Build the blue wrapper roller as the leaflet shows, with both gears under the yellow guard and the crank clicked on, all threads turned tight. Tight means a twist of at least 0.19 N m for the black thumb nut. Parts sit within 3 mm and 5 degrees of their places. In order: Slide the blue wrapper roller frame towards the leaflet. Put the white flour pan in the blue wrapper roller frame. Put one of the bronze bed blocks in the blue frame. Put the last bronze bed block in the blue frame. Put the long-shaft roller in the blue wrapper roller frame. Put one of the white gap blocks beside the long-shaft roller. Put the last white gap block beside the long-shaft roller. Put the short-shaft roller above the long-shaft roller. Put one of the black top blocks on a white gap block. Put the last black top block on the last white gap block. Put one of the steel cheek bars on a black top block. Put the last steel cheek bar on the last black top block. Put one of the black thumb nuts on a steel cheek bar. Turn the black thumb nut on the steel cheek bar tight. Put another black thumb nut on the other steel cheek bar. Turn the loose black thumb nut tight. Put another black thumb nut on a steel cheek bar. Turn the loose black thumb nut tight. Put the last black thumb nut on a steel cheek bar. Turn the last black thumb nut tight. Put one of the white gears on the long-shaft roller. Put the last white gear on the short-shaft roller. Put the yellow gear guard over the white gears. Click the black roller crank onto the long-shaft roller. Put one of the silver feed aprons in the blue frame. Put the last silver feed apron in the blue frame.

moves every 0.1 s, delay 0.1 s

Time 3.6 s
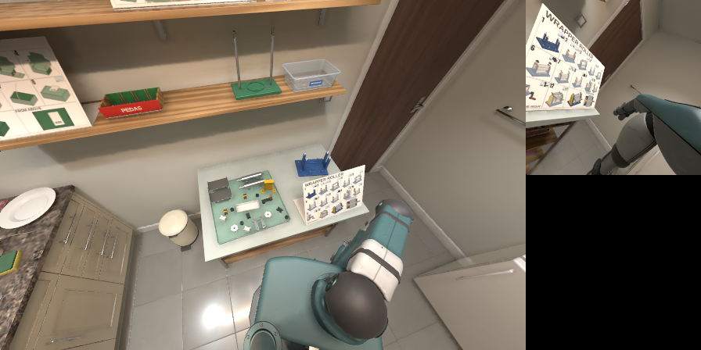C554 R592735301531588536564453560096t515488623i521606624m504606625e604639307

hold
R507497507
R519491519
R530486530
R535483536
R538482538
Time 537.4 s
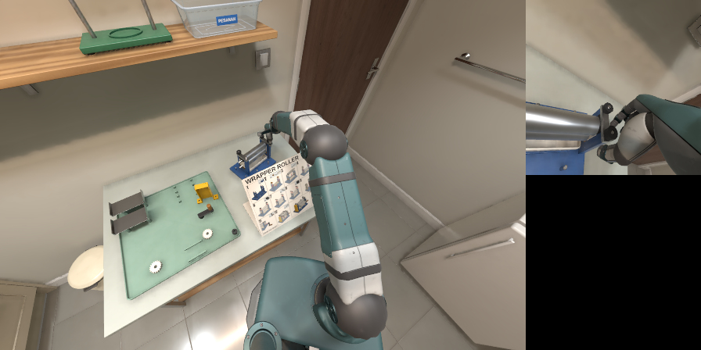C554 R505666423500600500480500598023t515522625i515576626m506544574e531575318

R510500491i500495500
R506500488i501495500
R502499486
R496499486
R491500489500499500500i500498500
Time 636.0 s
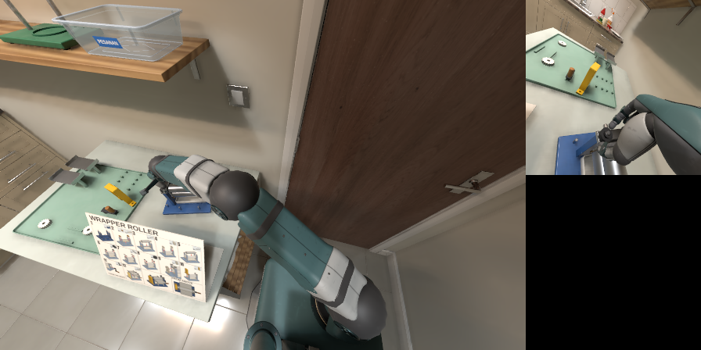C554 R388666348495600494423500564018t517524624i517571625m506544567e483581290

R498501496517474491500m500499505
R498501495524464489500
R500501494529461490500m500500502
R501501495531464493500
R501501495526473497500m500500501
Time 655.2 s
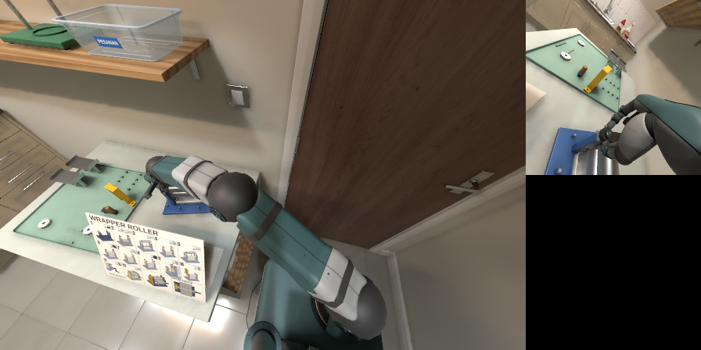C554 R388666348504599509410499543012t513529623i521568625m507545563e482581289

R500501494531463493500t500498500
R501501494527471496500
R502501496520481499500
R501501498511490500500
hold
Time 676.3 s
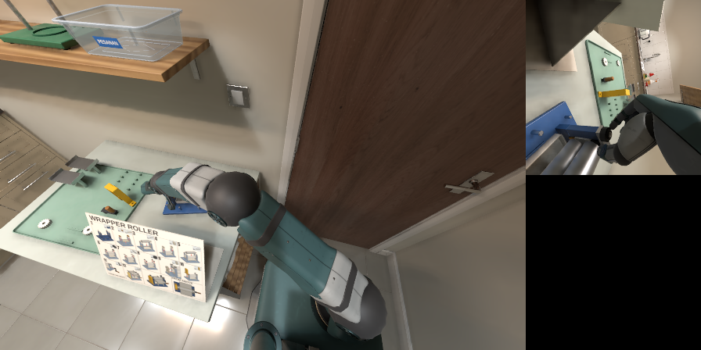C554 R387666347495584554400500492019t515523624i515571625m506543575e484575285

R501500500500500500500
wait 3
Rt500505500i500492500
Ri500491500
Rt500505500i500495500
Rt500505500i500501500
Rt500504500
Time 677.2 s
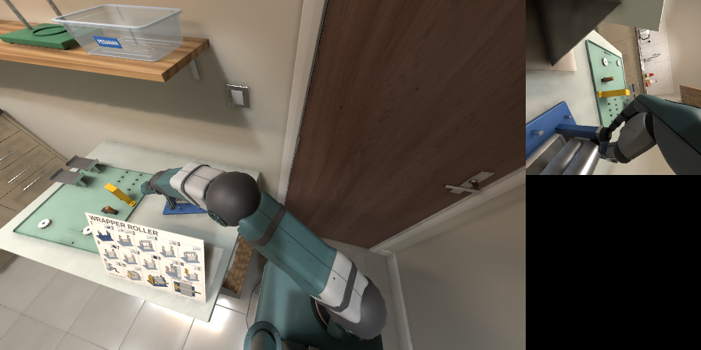C554 R387666347495584554400500492012t515527624i515566626m506543575e484575285

Rt500504499i501492498m500500499
Rt501516494i503478493m500500497
Rt503529487i506466486
R500499500499501500500t504533484i507464482m500500497
R500499501494505499500t503532485i507465483m500500497
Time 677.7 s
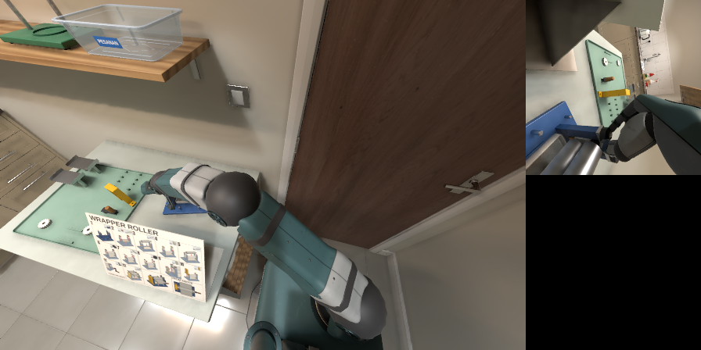C554 R387666347495584554400500492007t516532623i515564625m506544572e484575285

R500499503487511500500t503530486i507466484m500500497
R501502504478521501500t504522490i505472487m500500497
R501503505471531504500t504520491i504476489m500500497
R503503505469538508500t505516493i504480491m500500497
R504504504471540510500t505510496i502486494m500500497
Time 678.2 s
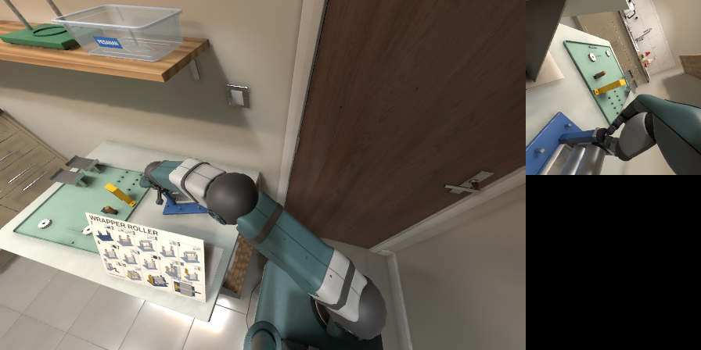C554 R387665348504596528402498521000t512539622i517557624m506544568e482579287

R505504503478533510500t505504499i500491497m500500497
R504505502485523508500t505500500i501494498m500500497
R503505500493512504500t504498501i500497499m500501498
R501505499497504501500t503496502i500499500
Rm500501501
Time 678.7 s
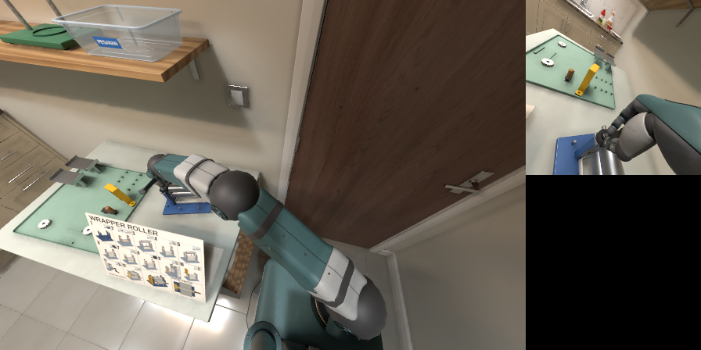C554 R387665349494600494424499565000t513538622i516558624m507544563e483581290

Rt503501500i501496499m500500501
R500500500500500500500
Rm500500499
Rt503502500i501494499
Rt502503500
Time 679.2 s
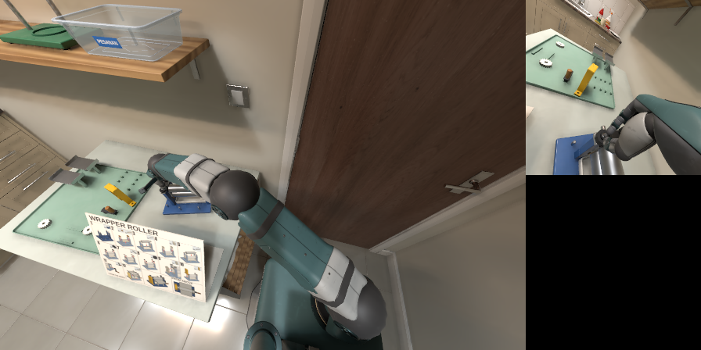C554 R388664349494600494424499565000t514537622i516557624m507545563e483581290

R500500500
hold
Ri500495498
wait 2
R500503498t502500500i501499499m500500502
R501505497t502493501i500506500m500500504
R501506497500499499500t501487501i499513501m500500507
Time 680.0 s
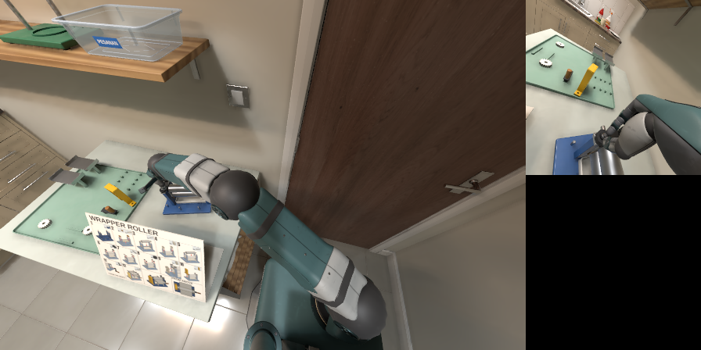C554 R388664349494600494424499565000t514537623i516556624m507545563e483581290

Rt501486501i499513501m499499509
Rt500489501i498513502
R499504499500499499500t500496500i499511501m500499504
R499499499503494498500i499503500m500500502
R499498498508487495500i500499500
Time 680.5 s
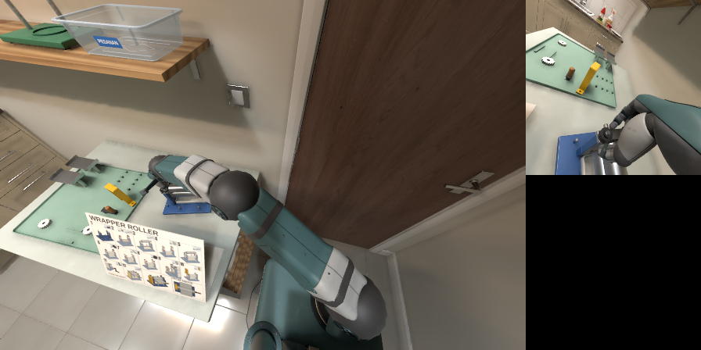C554 R388666348495600494423500564020t515523624i515572626m506543573e483581290

R498499497515476491500i500497500
R498501496523466489500
R499501495529462490500
R501501494531463493500
R501501495527471496500
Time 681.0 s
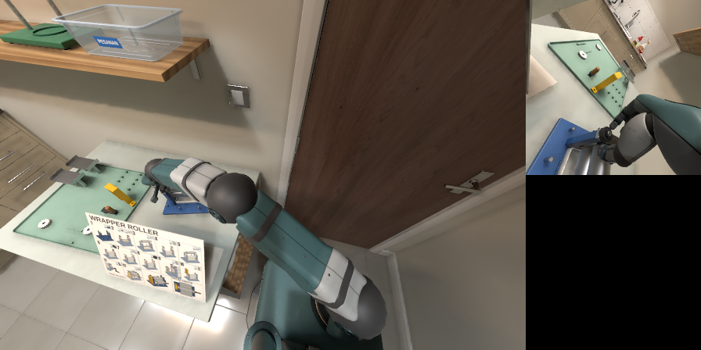C554 R388666348505596526403499523019t515523624i515571626m506543574e483580288

R501502496520481499500
R501501498511490500500
hold
hold
hold
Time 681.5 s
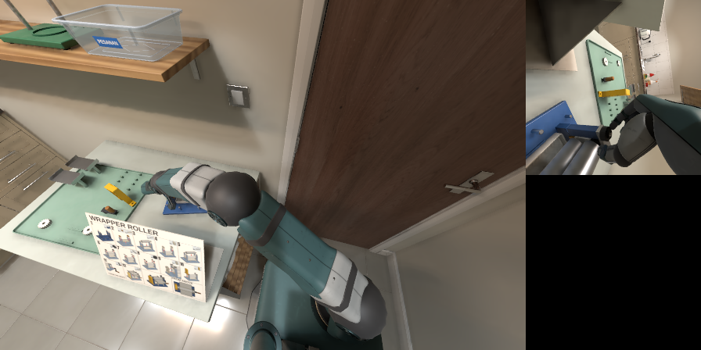C554 R387666347495584555400500492019t515523624i515571626m506543574e484575285

R500500500500500500500t500499501i500501500
R501499500
hold
hold
Ri500499500
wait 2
R500499501496504501500
R499499501492508502500
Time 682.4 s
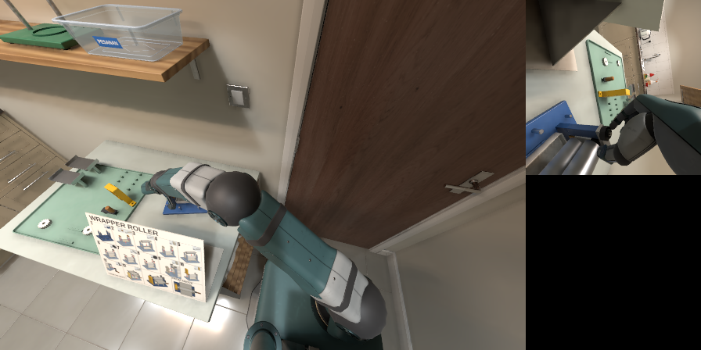C554 R388666347495584555400500492021t515522625i515571626m506544574e484575285

R499499502489511503500
R500500502488513503500
R500500502487513503500
R500499501487514503500
R500500501487514503500
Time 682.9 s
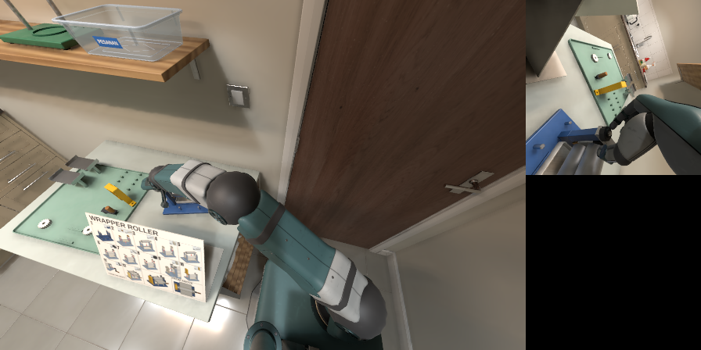C554 R387666348500592538401496511021t515522625i515571626m506544574e483577286

R500499502488514503500
R500500502488514503500
R500500502488514503500
R500500502489514503500
R500500502489514503500
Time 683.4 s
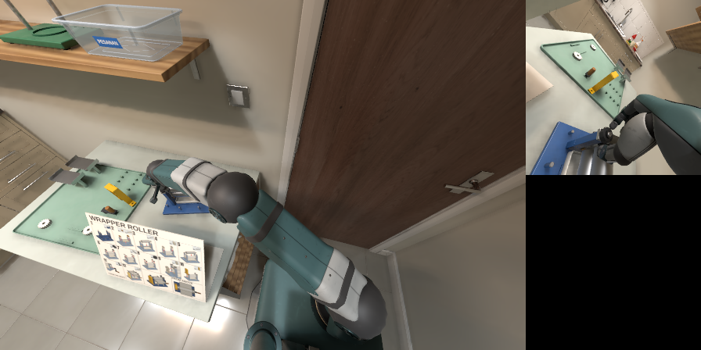C554 R387666347502599516407496537021t515522625i515571626m506544574e483580288

R500500502490513503500
R500500501492511502500
R501500501
R501500500499502500500
hold
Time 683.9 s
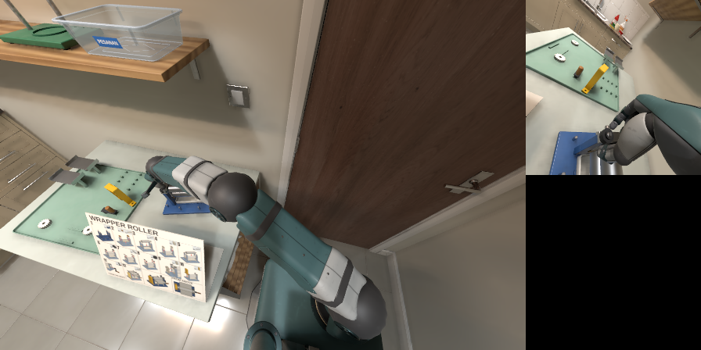C554 R387666348500600500417500555021t515522625i515571626m506544574e482582289

R500500500500500500500
R500500500t500507500i500494500
hold
Ri500494500
Rt500506500i500494500
Rt500505500i500499500
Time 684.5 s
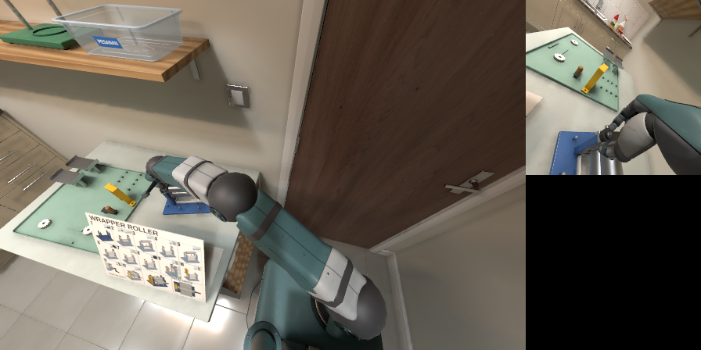C554 R387666348500600500417500555012t515528625i515567626m506544574e482582289

Rt500506499
Rt501504498i501493498m500500499
Rt501508497i502488497m500500497
Rt501511496i502484495
Ri502486496m500500497
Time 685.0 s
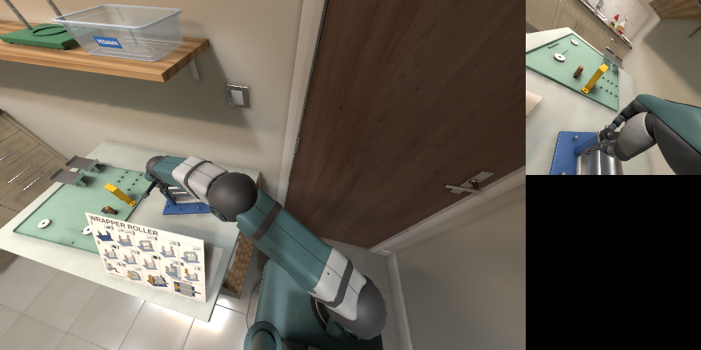C554 R387666348500600500417500555008t515531624i515565626m506544573e482582289

Rm500500497
Rm500500497
Rm500500497
hold
R501498500m500500497
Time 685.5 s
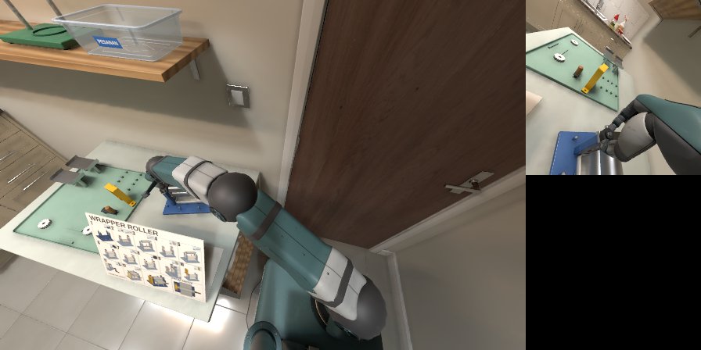C554 R387667348500600500417500555008t515531624i516564626m506544568e482582289

R501496500
R500495499
R500496499m500500497
hold
hold
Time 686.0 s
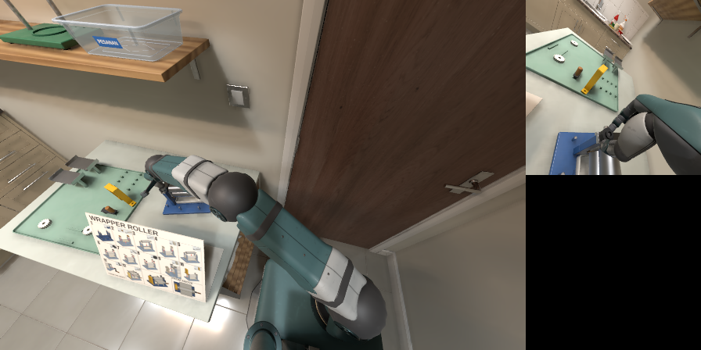C554 R387665348500600500417500555008t515531624i516564626m506544565e483581289

Rt501511497m500501499
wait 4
R501502500
R501504500
hold
hold
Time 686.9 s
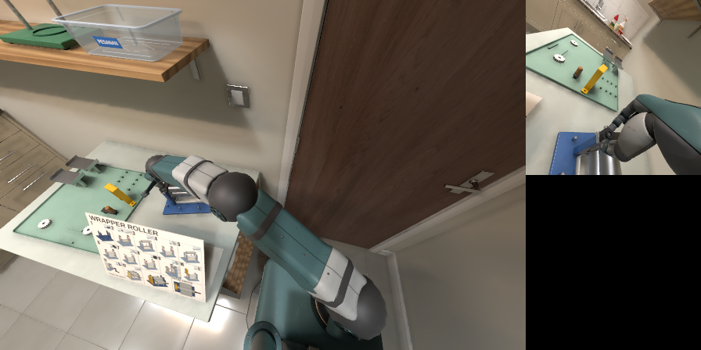C554 R387666348500600500417500555008t515531624i516564626m506545563e482582289

hold
Rt501508498i501490497
Rt500503499i500497499
Rt500499500i500501500
Rt500497500i501503500
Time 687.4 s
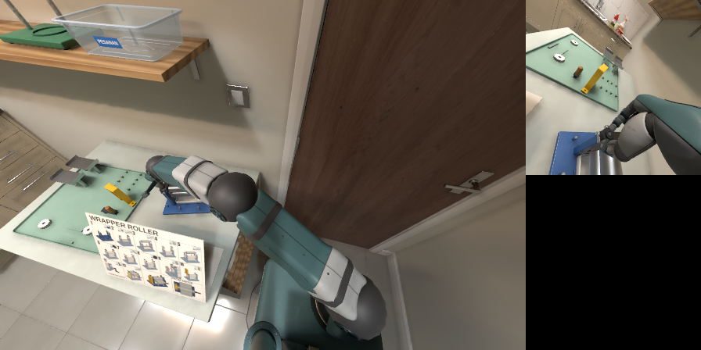C554 R387666348500600500417500555009t516531624i515565626m506545563e482582289

Rt500495500i501505500
R500500500t500492500i500506500m500499505
Rt500494500i499504500m500498507
Rm500498508
Rm500500506
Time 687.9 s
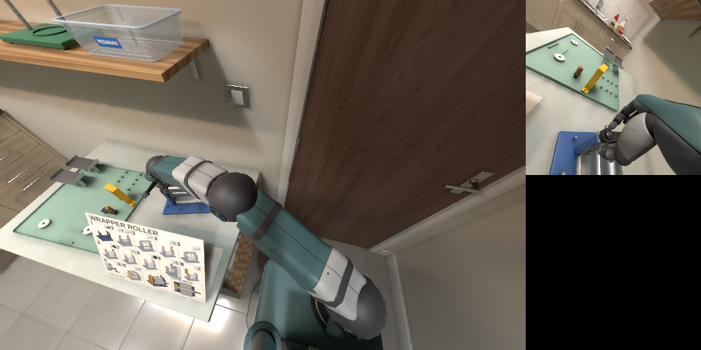C554 R387666348500600500417500555019t515523624i516572626m506544567e482582289

Rm500501504
Rm500500502
Rm500500502
hold
R500498500
R500489500
R500479500
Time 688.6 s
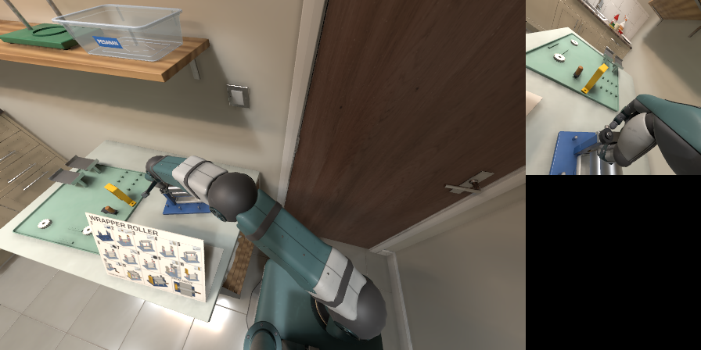C554 R387666348500600500417500555020t515522624i515572626m506543574e482582289

R501474500
R501477500
R500487500
hold
hold
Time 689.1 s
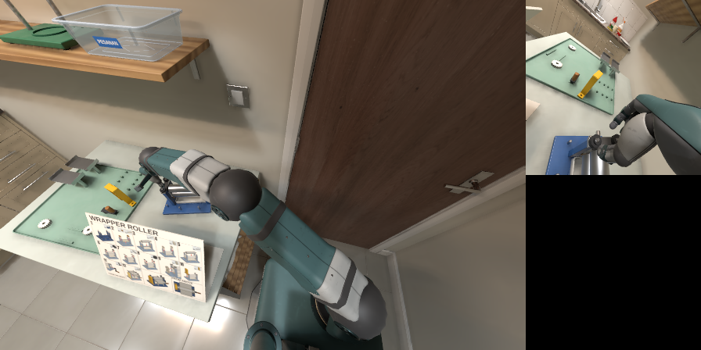C554 R387656348500600500417500555020t515522624i515572626m506543574e484578288

hold
B500500495
B500500481
R501500501 B500500462
R502499502 B500500449
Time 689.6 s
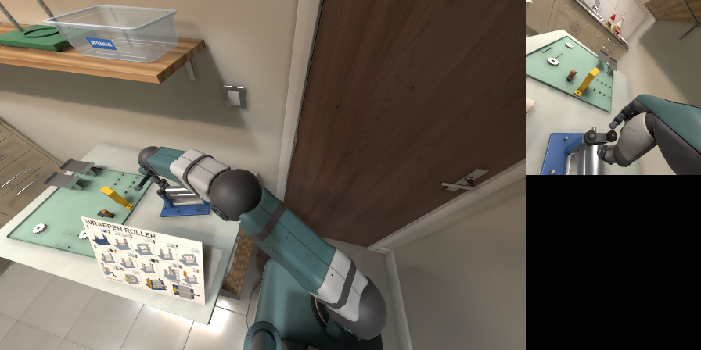C554 R388656348500600500417500555020t515522624i515572626m506543574e484578288

B500500448
B500500458
B500500477
R499500499 B506500498
R499500499 B520500518
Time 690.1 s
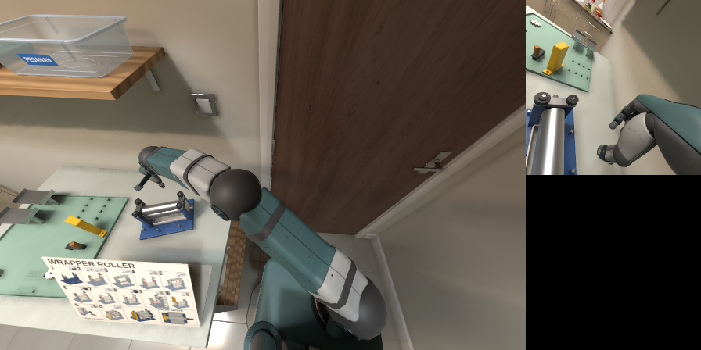C554 R387656348500600500417500555020t515522624i515572626m506543574e484578288

B534501531
R501501503 B539501536
R500501500 B533501530
B518500517
R500499499
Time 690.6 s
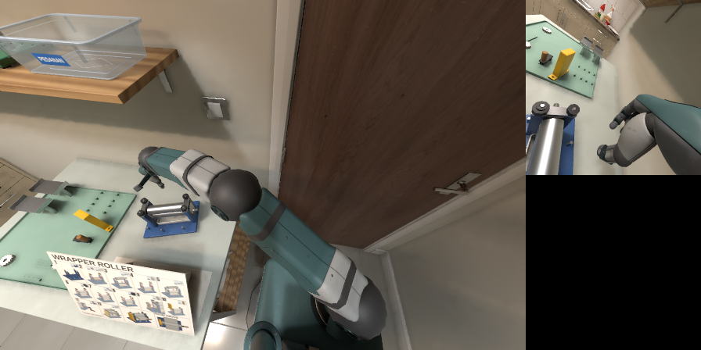C554 R387656347500600500417500555020t515522624i515572626m506543574e484578287

hold
R501499500
hold
hold
hold
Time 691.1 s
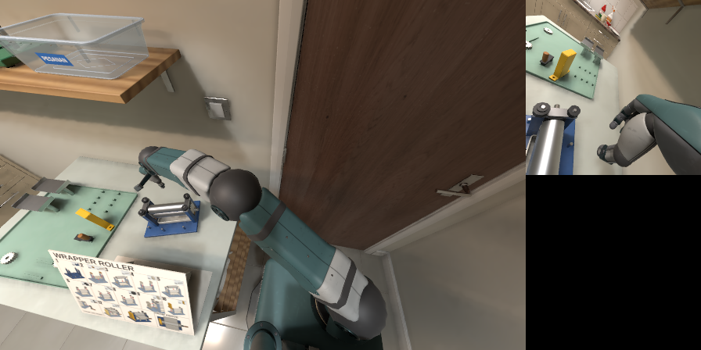C554 R387656348500600500417500555020t515522624i515572626m506543574e484578288

R499500497504496501500
R499501494508491502500
R498501490511488502500
R498501489513487503500
R498502490514487503500
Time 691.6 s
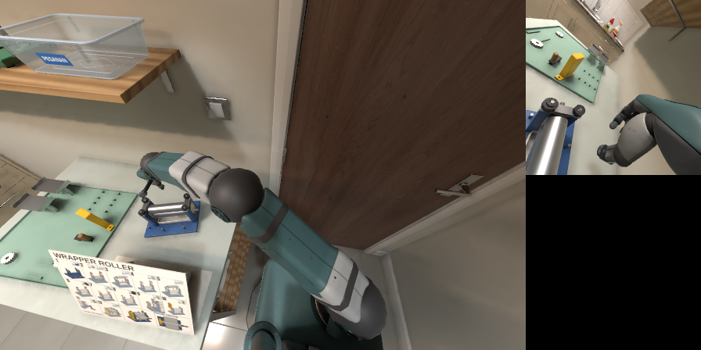C554 R386656346497599512410492544020t515522624i515572626m506543574e485575286

R498502490514488503500
R497502489514488503500
R497502489515488503500
R498503489515488502500
R498503489516489502500
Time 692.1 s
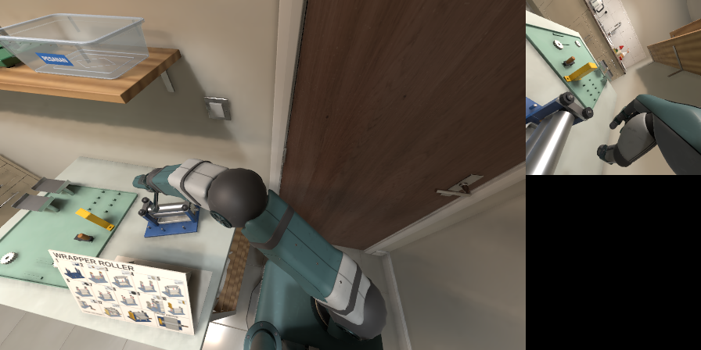C554 R385657341486592536404478519020t515522624i515572626m506543574e487570282

R497502489516489502500
R497503489516490502500
R498503489516490502500
R498504489517491503500
R498504489517491503500
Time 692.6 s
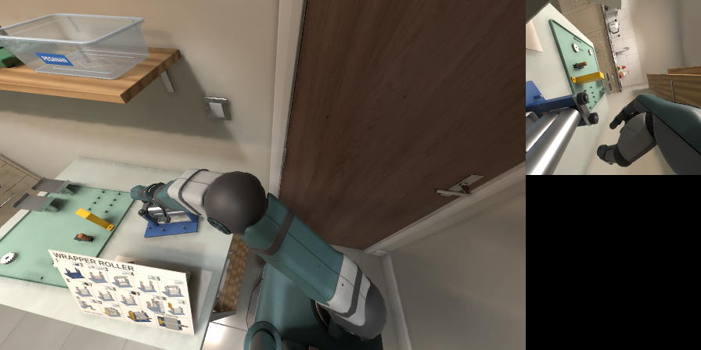C554 R383658336474578557404473493020t515522624i515572626m506543574e486568279

R498504490517492502500
R498503490517492502500
R497503490518493503500
R497504490518493503500
R498505490518494503500
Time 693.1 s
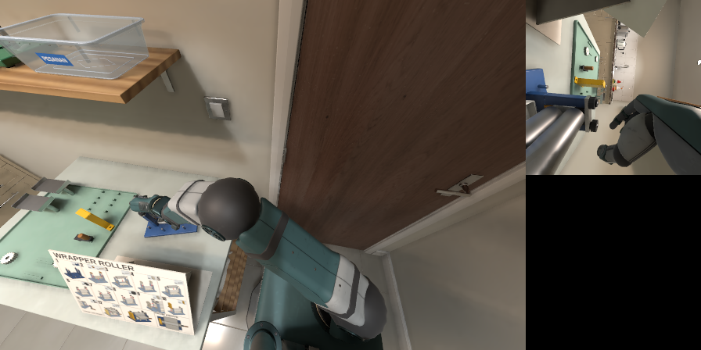C554 R381659332461555574408474471020t515522624i515572626m506543574e484570278

R498504490518494503500
R497504490518495503500
R497505490519496503500
R497505491519496503500
R497505491519497503500
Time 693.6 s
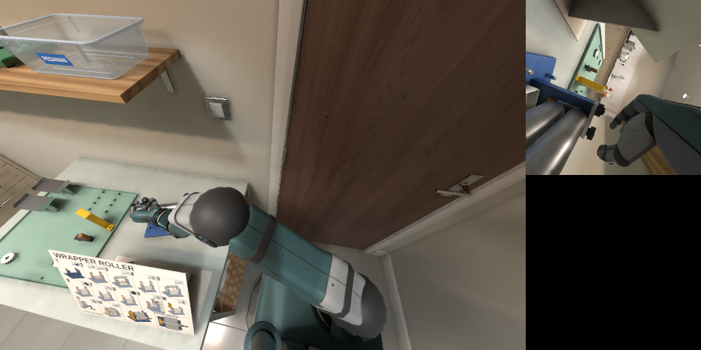C554 R380660327452526583413482455020t515522624i515572626m506543574e479576277

R497504491519497504500
R497504491519498504500
R496505491519499504500
R496505491519499504500
R496505491519500504500
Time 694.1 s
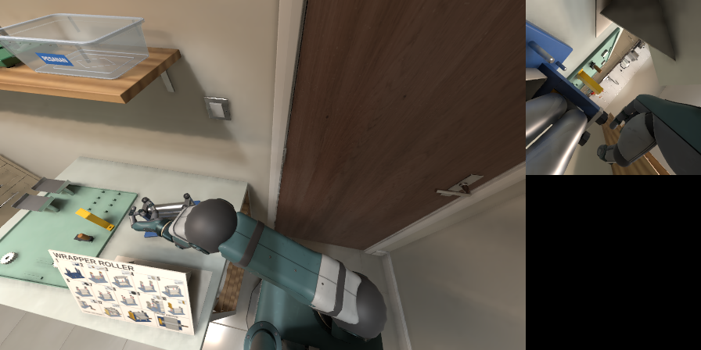C554 R377661323448494585415493448020t515522624i515572626m506543574e473586276

R497505492516500503500
R498506494512501503500
R499504497
R500502499502500501500
hold
